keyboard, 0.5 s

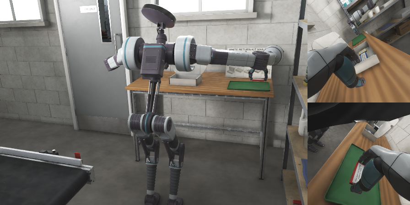R 840 610 2250, -3 100 1, -90 -3 43, 90, tips 21 4 153, 30 113 154, 5 114 155. L 50 564 2637, 25 96 -10, -90 27 35, 61, tips 21 -17 153, 30 -98 154, 5 -99 154. Base. Camera 1519, -2 33 95, 100 5 0

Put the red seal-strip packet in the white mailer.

R> a37 r4 w18 x15
